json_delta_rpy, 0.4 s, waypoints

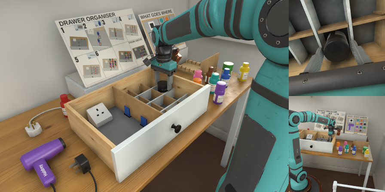R 588 -5 80, 0 0 -100, 88 47 0, 63. Base. Camera -120 281 500, 82 -22 -53, -29 -96 -4

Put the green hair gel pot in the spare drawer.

{"arm": {"position": {"x": 4.2, "y": -17.0, "z": 54.3}}}
